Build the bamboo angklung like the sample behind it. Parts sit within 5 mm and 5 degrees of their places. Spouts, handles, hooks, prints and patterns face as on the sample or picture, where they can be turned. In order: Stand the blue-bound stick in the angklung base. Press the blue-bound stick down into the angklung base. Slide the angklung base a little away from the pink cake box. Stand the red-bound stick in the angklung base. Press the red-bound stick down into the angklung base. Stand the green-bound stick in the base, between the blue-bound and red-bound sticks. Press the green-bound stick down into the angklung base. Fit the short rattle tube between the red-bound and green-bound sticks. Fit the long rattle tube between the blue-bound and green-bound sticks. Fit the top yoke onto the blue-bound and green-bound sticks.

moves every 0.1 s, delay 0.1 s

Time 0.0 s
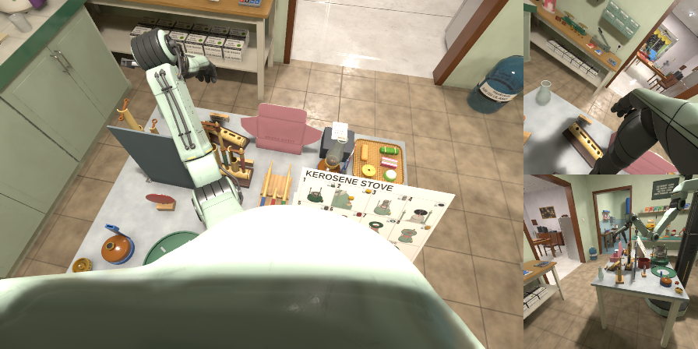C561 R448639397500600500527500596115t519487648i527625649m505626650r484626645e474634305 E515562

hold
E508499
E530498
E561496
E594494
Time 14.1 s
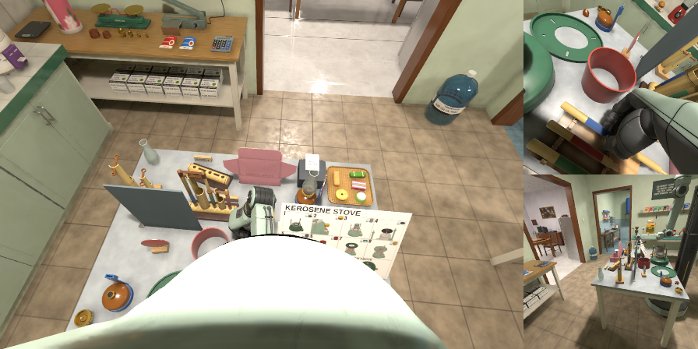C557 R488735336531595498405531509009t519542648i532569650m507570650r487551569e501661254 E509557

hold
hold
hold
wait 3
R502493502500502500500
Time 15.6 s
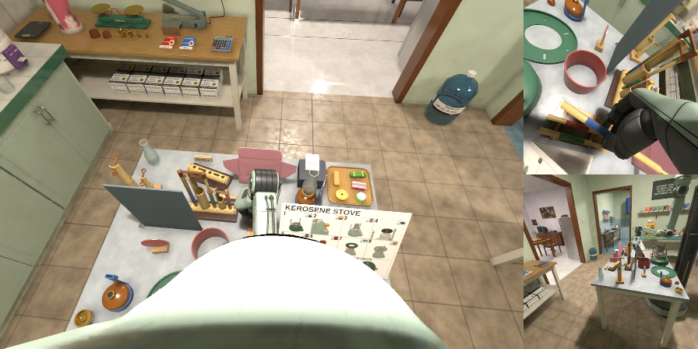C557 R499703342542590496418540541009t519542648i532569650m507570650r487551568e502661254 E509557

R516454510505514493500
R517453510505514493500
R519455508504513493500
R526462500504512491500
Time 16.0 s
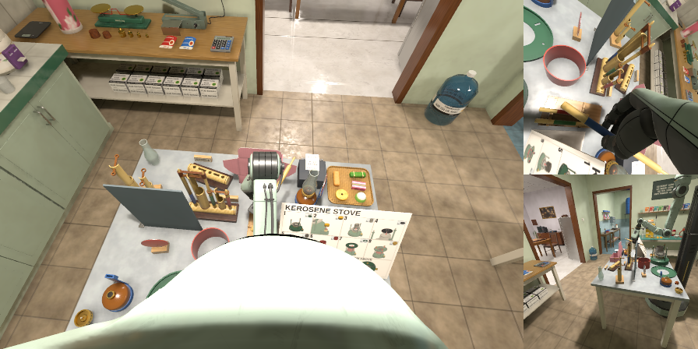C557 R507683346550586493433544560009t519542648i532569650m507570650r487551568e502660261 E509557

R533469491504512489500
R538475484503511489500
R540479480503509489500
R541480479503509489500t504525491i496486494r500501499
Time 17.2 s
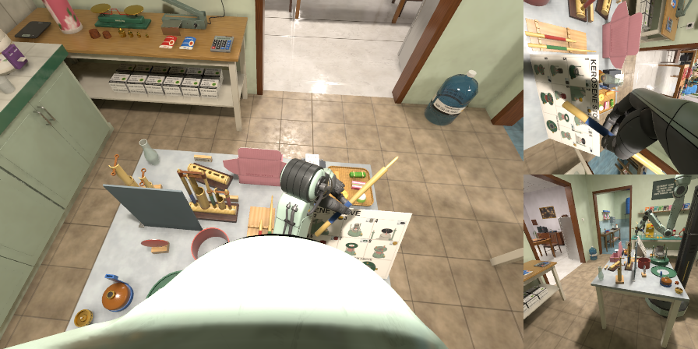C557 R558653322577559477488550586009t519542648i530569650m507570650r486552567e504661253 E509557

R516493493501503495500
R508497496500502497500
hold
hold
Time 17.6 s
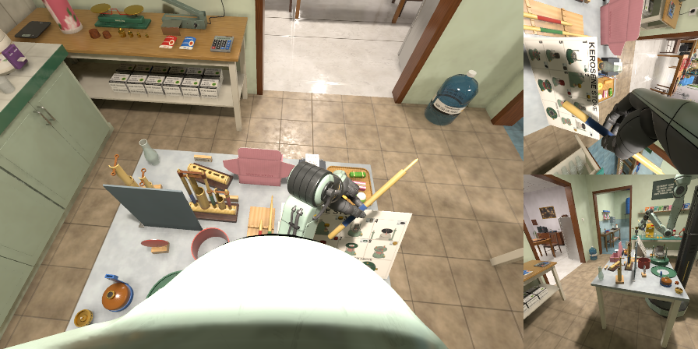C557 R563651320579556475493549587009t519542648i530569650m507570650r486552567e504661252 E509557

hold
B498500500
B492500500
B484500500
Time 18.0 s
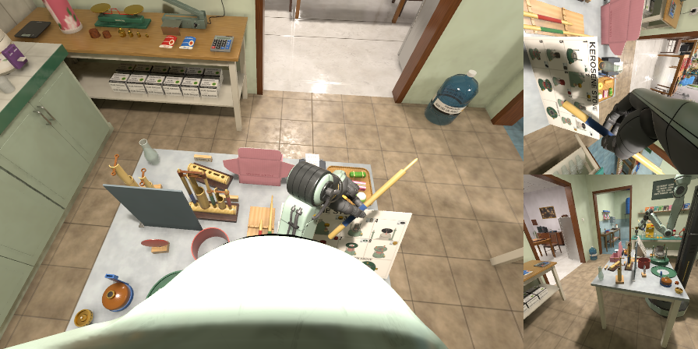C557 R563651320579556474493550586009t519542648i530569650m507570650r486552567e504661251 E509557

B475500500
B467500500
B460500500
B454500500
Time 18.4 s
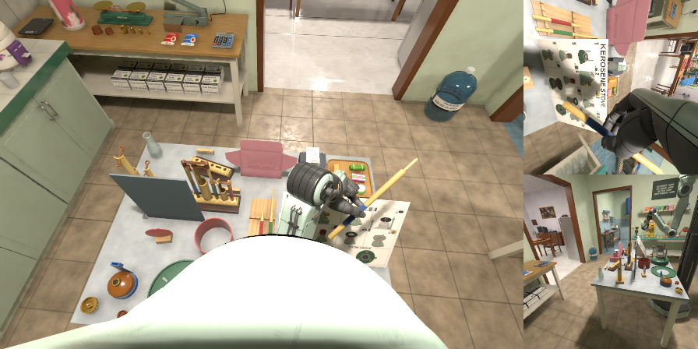C557 R563651320579556474493550586009t519542648i530569650m507570650r486552567e504661252 E509557

B449500500
B445500500
R500499499 B441500500
B439500500
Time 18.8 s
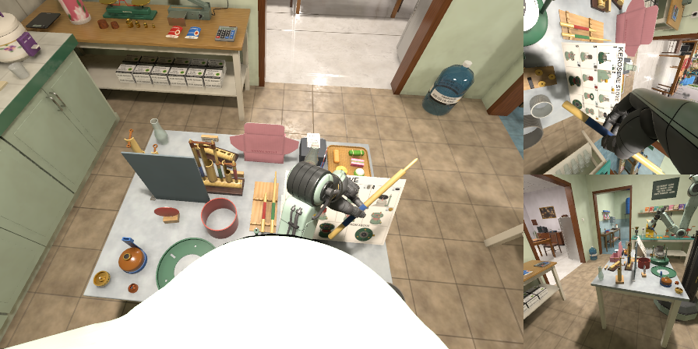C557 R563651320579556474493550586009t519542648i530569650m507570650r486552567e504661252 E509557

B438500500
B439500500
B441500500
B445500500
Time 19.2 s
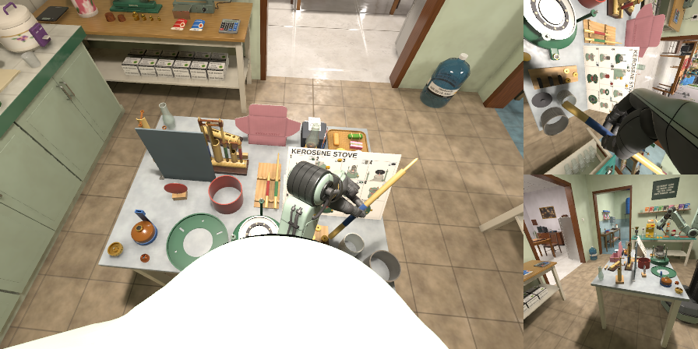C557 R563651320579556475493550587009t519542648i530569650m507570650r486552567e504661253 E509557

B448500501
B453500501
B460500500
B467500500
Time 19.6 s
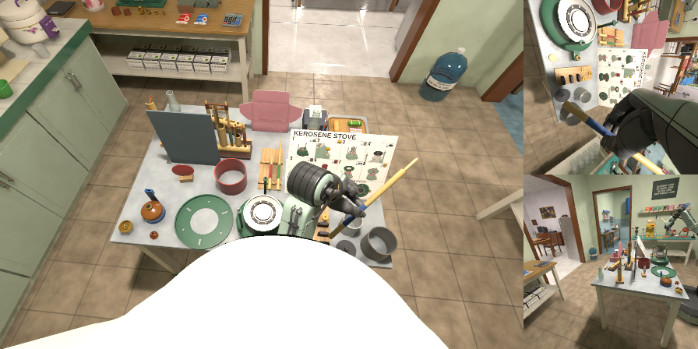C557 R563651321579556475493549587009t519542648i530569650m507570650r486552567e505661253 E509557

B473500500
B482500500
B491500500
hold
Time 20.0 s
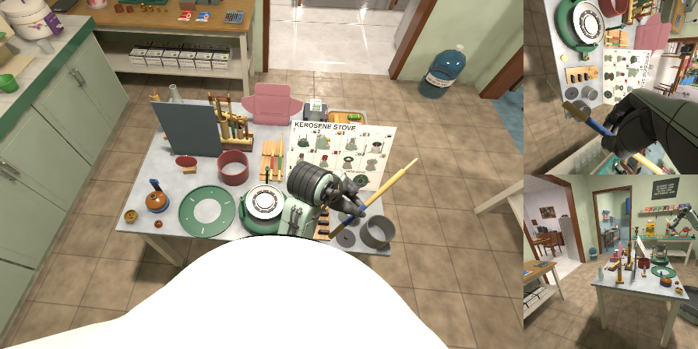C557 R563651321579556475493549587009t519542648i530569650m507570650r486552567e505661253 E509557

hold
hold
hold
hold
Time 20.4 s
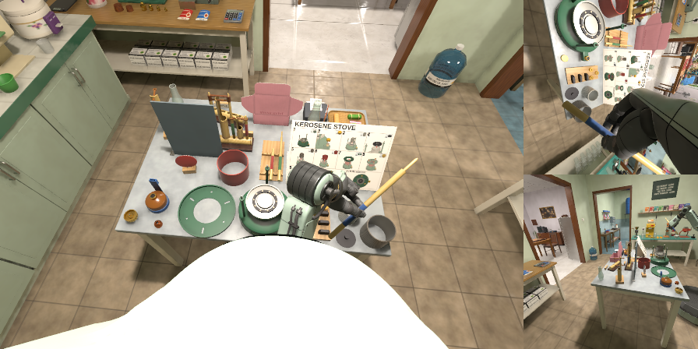C557 R563651320579556475493550586009t519542648i530569650m507570650r486552567e504661252 E509557

hold
B500500502
B500500506
B500500511
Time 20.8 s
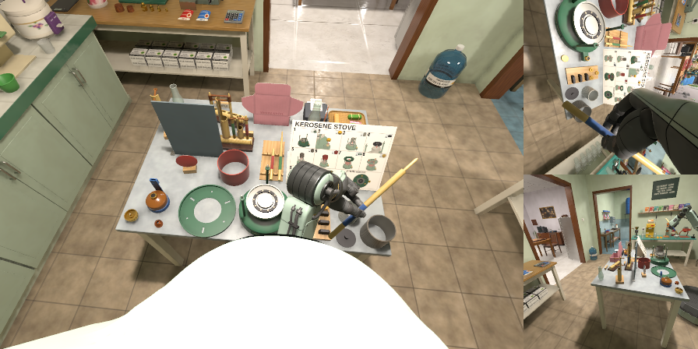C557 R563651320579556475493550586009t519542648i530569650m507570650r486552567e504661252 E509557

B500500516
B500500520
B500500524
Rt503525491i498486495 B500500528
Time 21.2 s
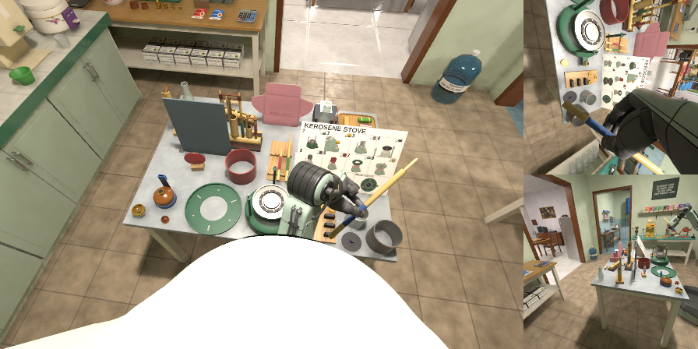C557 R563651320579556475493550586009t519542648i530569650m507570650r486552567e504661252 E509557

B500500532
R499500500 B500500535
B500500539
B500500543
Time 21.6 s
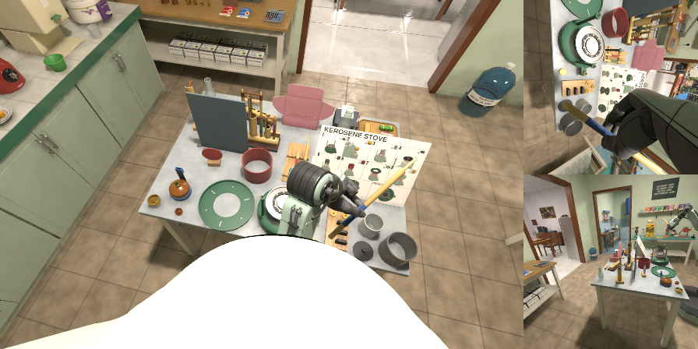C557 R563651320579556475493550586009t519542648i530569650m507570650r486552567e504661252 E509557

B500500546
R500500501 B500500550
B500500553
B500500555
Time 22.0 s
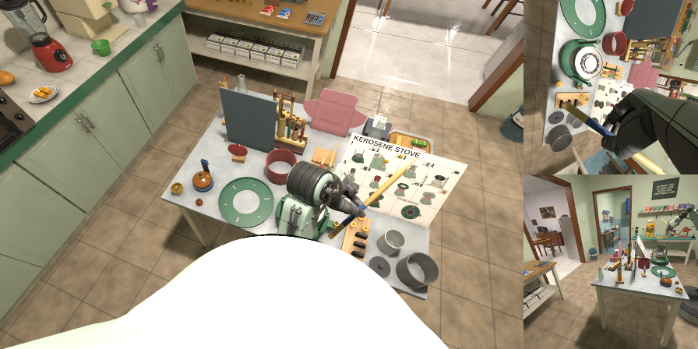C557 R563651320579556475493550586009t519542648i530569650m507570650r486552567e504661252 E509557

B500500558
B500500560
B500500563
B500500565
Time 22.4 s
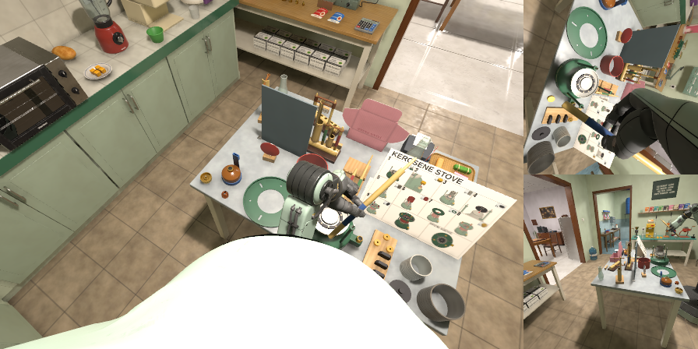C557 R563651320579556475493550586009t519542648i530569650m507570650r486552567e504661252 E509557

B500500566
B500500567
B500500568
B500500570
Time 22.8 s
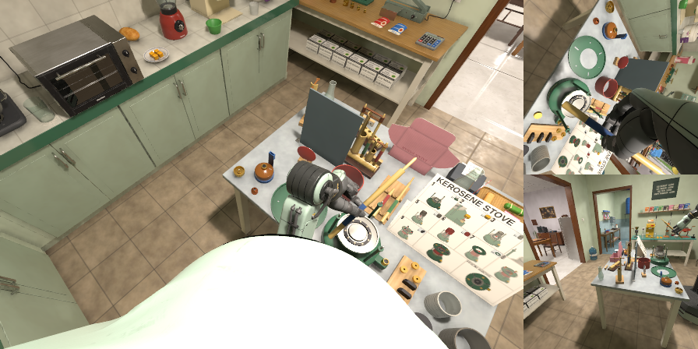C557 R563651320579556475493550586009t519542648i530569650m507570650r486552567e504661252 E509557

B500500571
B500500571
B500500570
B500500570
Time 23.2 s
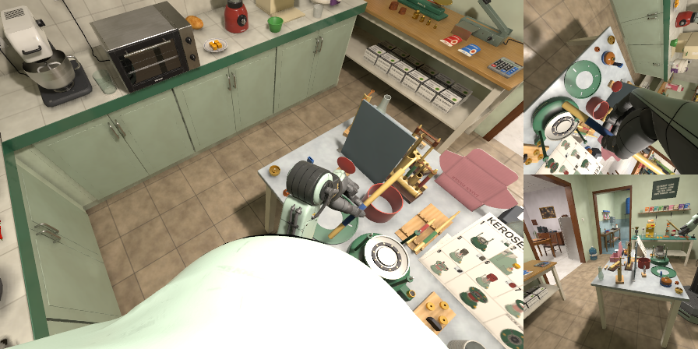C557 R563651320579555475493550586009t519542648i530569650m507570650r486552567e504661252 E509557

B500500570
B500500570
B500500568
B500500567
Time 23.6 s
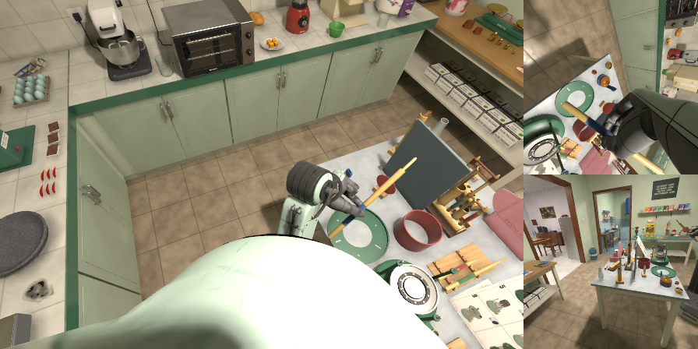C557 R563651320579555475493550586009t519542648i530569650m507570650r486552567e504661252 E509557

B500500565
B500500563
B500500561
B500500559
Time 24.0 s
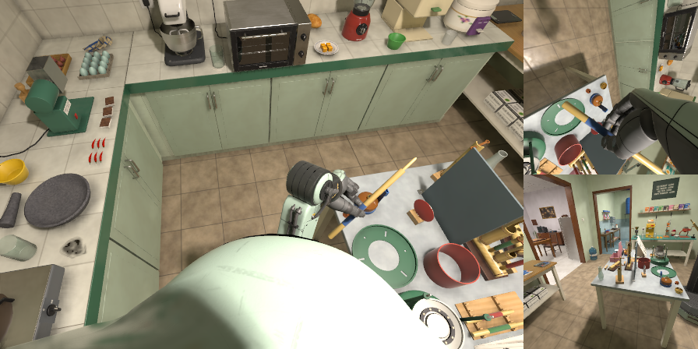C557 R563651320579555475493550586009t519542648i530569650m507570650r486552567e504661252 E509557

B500500556
B500500554
B500500551
B500500547
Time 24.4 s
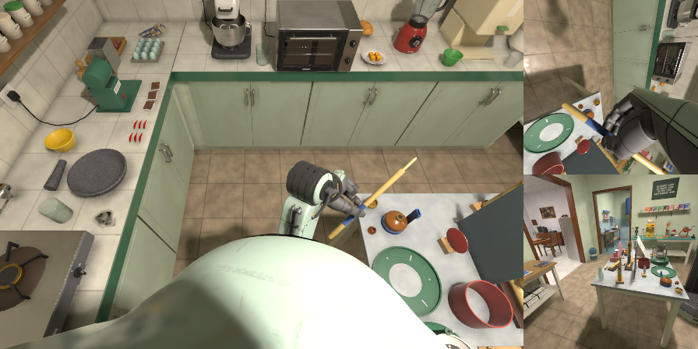C557 R563651320579555475493550586009t519542648i530569650m507570650r486552567e504661252 E509557

B500500544
B500500540
B500500537
B500500533
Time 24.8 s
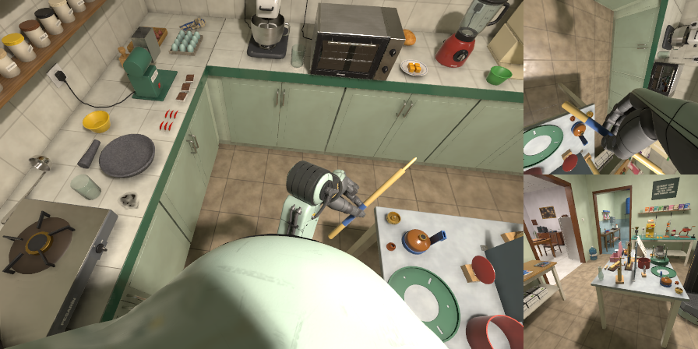C557 R563651320579555475493550586009t519542648i530569650m507570650r486552567e504661252 E509557

B500500529
B500500525
B500500521
R501500499 B500500517
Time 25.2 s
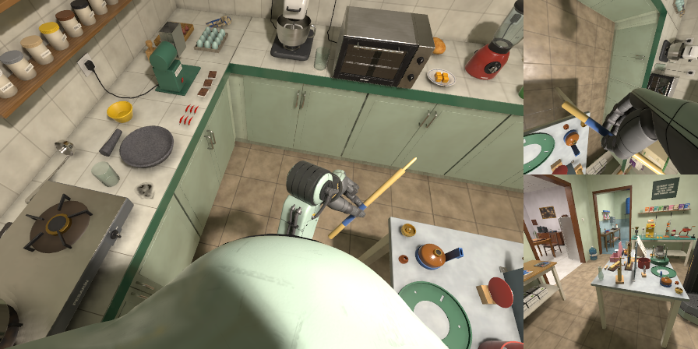C557 R563651320579555475493550586009t519542648i530569650m507570650r486552567e504661252 E509557

B500500512
B500500508
hold
B502500501
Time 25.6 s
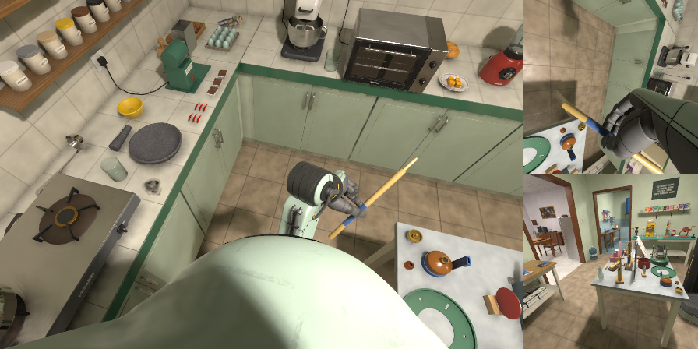C557 R563651320579556475493550586009t519542648i530569650m507570650r486552567e504661252 E509557

B507500500
B513500500
B518500499
B523500499
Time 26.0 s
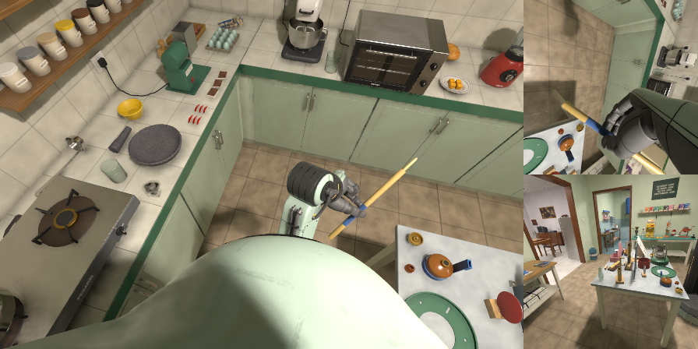C557 R563651320579556475493550587009t519542648i530569650m507570650r486552567e504661253 E509557

B529500500
B534500501
R500500501 B539500501
B543500500
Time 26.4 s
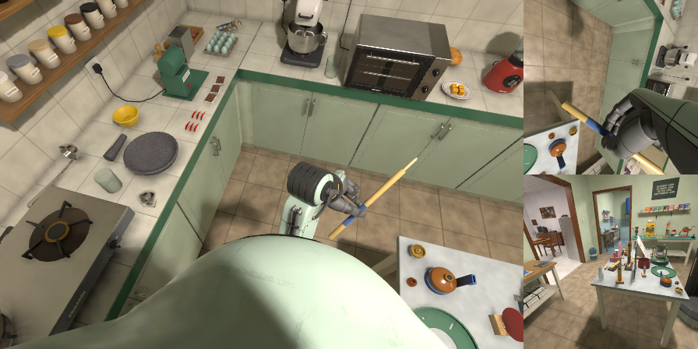C557 R563651320579556475493550587009t519542648i530569650m507570650r486552567e504661253 E509557

B547500500
B551500500
B555500501
B557500501
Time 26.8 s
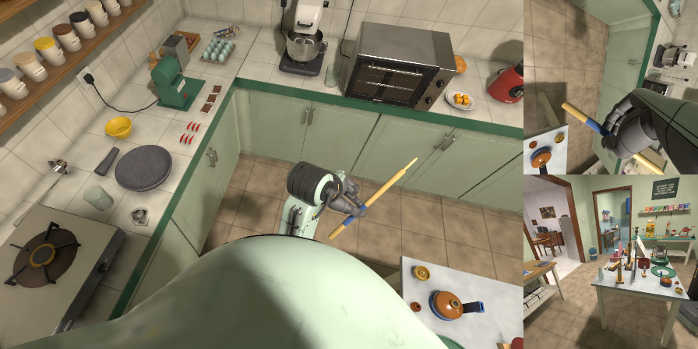C557 R563651320579556475493550587009t519542648i530569650m507570650r486552567e504661253 E509557

B559500501
B562500501
B563500501
B564500500
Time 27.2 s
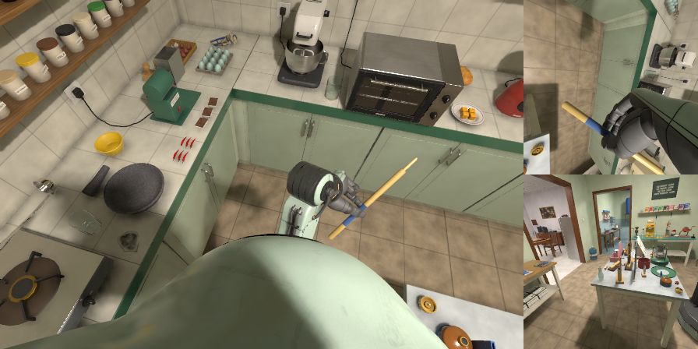C557 R563651320579556475493550587009t519542648i530569650m507570650r486552567e504661252 E509557

B565500500
B565500501
B564500501
B564500501
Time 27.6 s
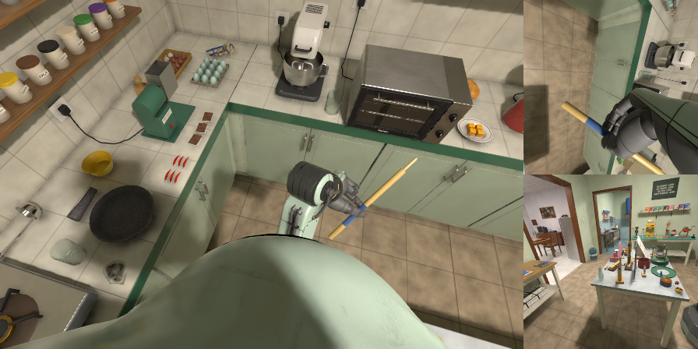C557 R563651320579556475493550586009t519542648i530569650m507570650r486552567e504661252 E509557

B562500500
B560500500
B558500501
B556500501
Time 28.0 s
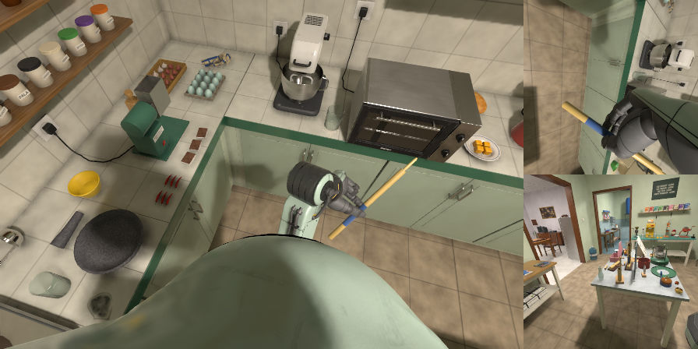C557 R563651320579556475493550586009t519542648i530569650m507570650r486552567e504661252 E509557

B552500501
B548500500
B544500500
B539500500
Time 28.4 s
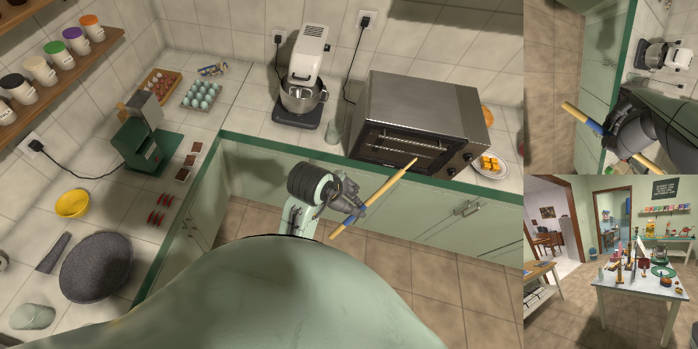C557 R563651320579556474493550586009t519542648i530569650m507570650r486552567e504661252 E509557

B535500501
Rt502524491 B530500501
B525500500
B519500500
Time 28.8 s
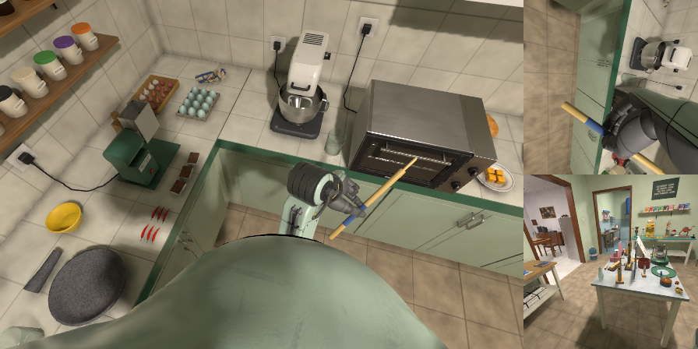C557 R563651320579556474493550586009t519542648i530569650m507570650r486552567e504661252 E509557

B514500500
B509500500
hold
B502500497
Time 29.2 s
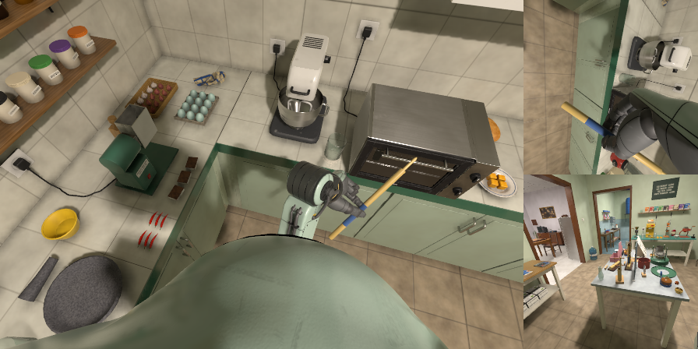C557 R563651320579556474493550586009t519542648i530569650m507570650r486552567e504661252 E509557

B504500493
B507500489
B510500485
B513500481
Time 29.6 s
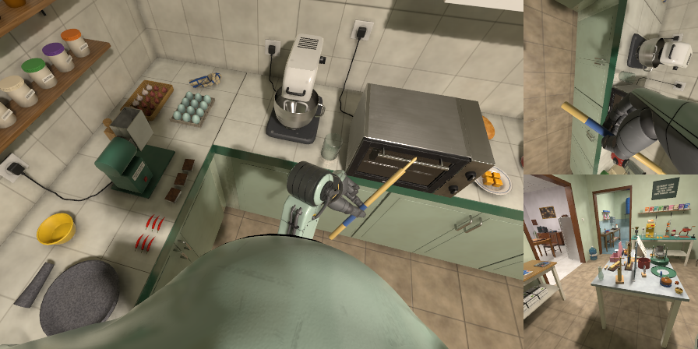C557 R563651320579556475493550587009t519542648i530569650m507570650r486552567e505661253 E509557

B517500477
B519499473
R501500500 B522499468
B524499466
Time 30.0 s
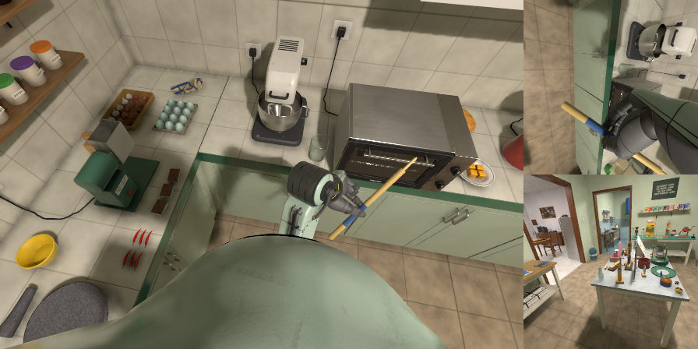C557 R563651320579556475493550587009t519542648i530569650m507570650r486552567e505661253 E509557

B527499463
B529499459
B532499455
B534498452
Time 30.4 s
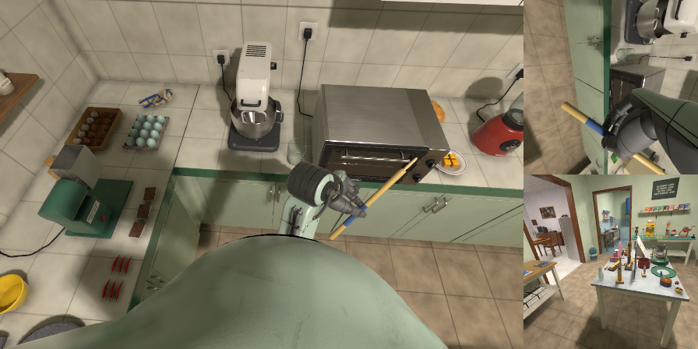C557 R563651320579556475493550587009t519542648i530569650m507570650r486552567e505661252 E509557

B536498448
B538498447
R501500500 B540498445
B542498441
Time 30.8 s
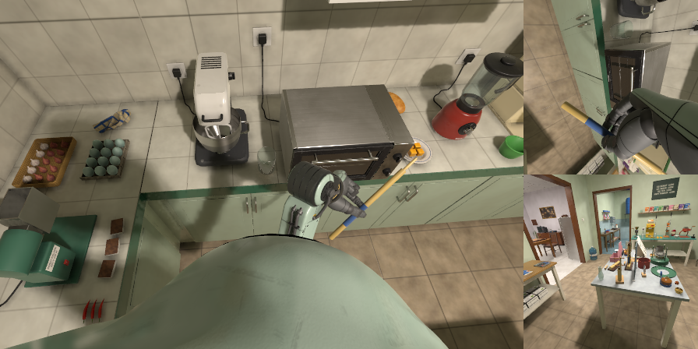C557 R563651320579556475493550586009t519542648i530569650m507570650r486552567e505661252 E509557

B543497439
B544497436
B545497436
B547497435
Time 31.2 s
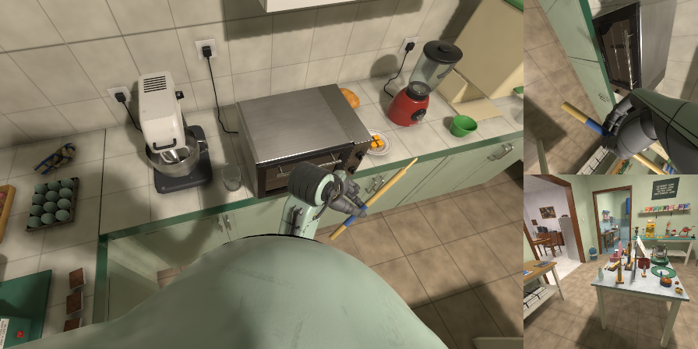C557 R563651320579556475493550586009t519542648i530569650m507570650r486552567e505661252 E509557

B548497434
B549497432
B549496430
B549496429
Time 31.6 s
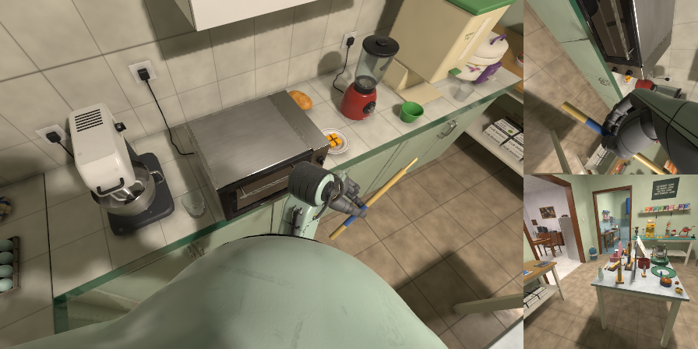C557 R563651320579555475493550586009t519542648i530569650m507570650r486552567e505661252 E509557

B549496432
B550496432
B550496431
B549496432
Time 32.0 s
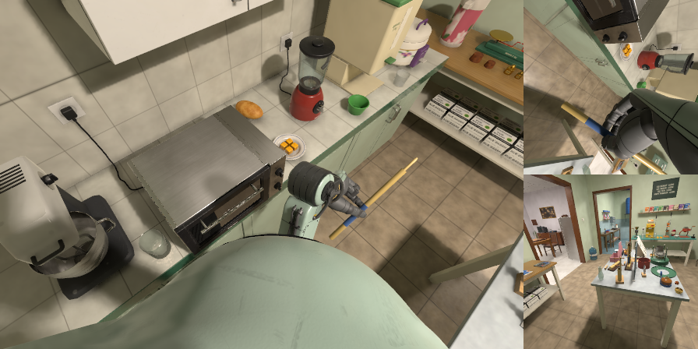C557 R563651320579556475493550586009t519542648i530569650m507570650r486552567e505661252 E509557

B548496433
B548496434
B547496435
B546497437
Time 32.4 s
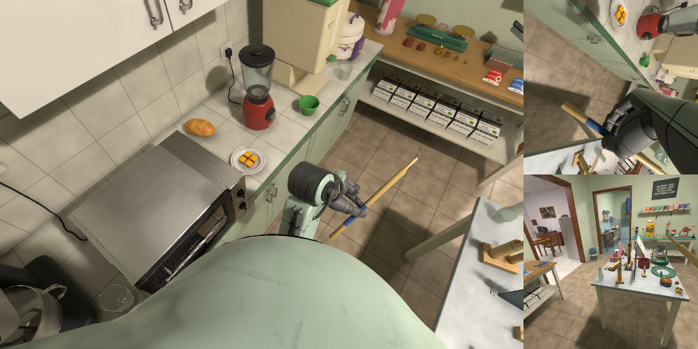C557 R563651320579556475493550586009t519542648i530569650m507570650r486552567e505661252 E509557

B545497439
B543497440
B542497442
B540497446
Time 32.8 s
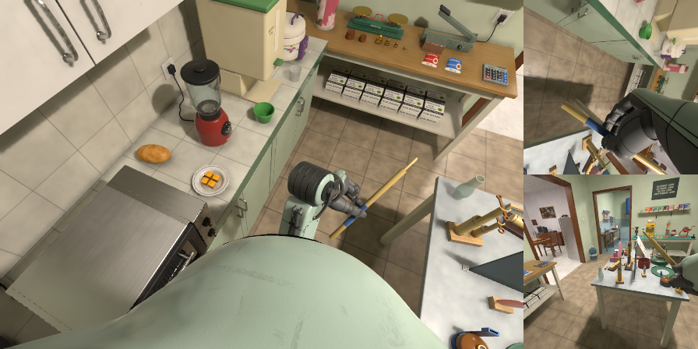C557 R563651320579556474493550586009t519542648i530569650m507570650r486552567e505661252 E509557

B538497449
B536498452
B535498456
B532498458
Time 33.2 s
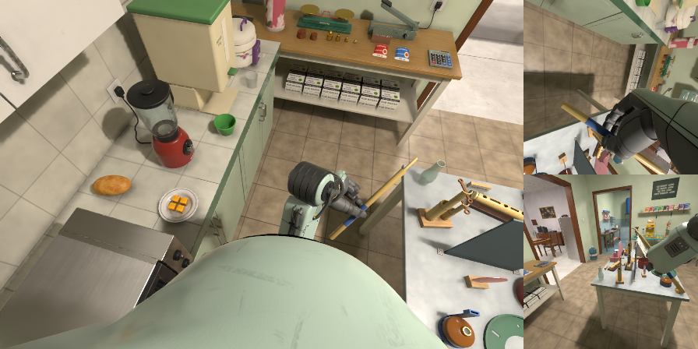C557 R563651320579556475493550586009t519542648i530569650m507570650r486552567e505661252 E509557

B530498461
B527499466
B525499470
B522499472
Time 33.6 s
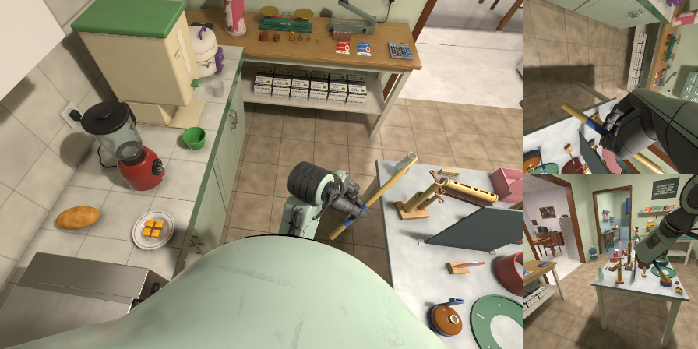C557 R563651320579556475493550586009t519542648i530569650m507570650r486552567e504661252 E509557

B520499475
R499500500t504524491 B517499479
B514499483
B512500486
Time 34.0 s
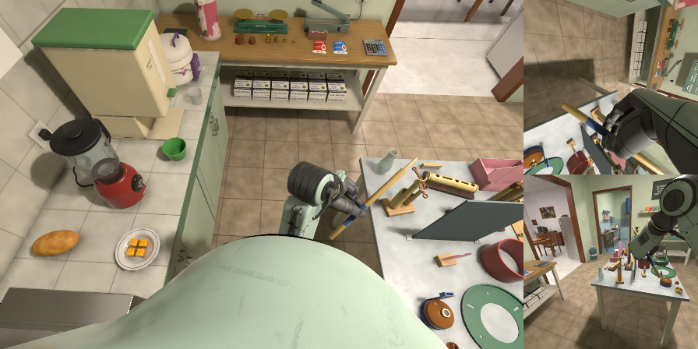C557 R563651320579556475493550586009t519542648i530569650m507570650r486552567e504661252 E509557

R499499499 B509500489
B505500492
B502500494
hold
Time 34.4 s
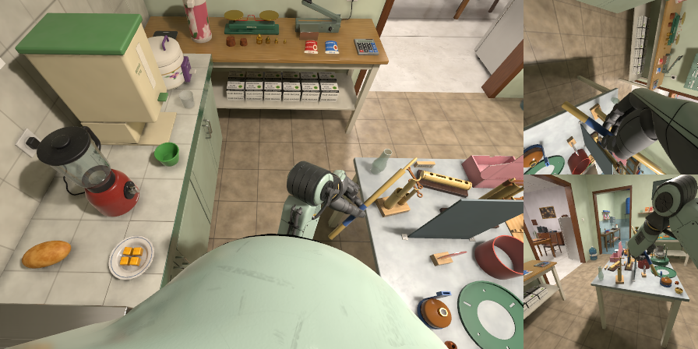C557 R563651320579556475493550586009t519542648i530569650m507570650r486552567e504661252 E509557

hold
hold
hold
hold
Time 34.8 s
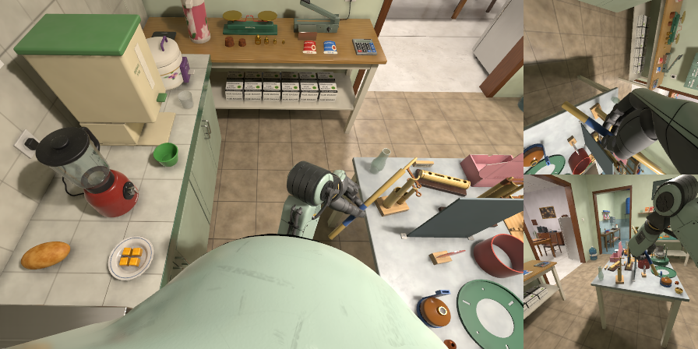C557 R563651320579556475493550586009t519542648i530569650m507570650r486552567e504661252 E509557

hold
hold
B502500500
B506500500
B510500501
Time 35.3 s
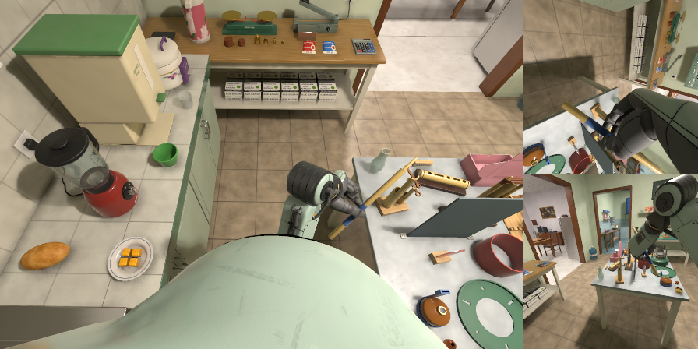C557 R563651320579556475493550587009t519542648i530569650m507570650r486552567e505661253 E509557

B513500502
B517500503
B521500503
B524500504
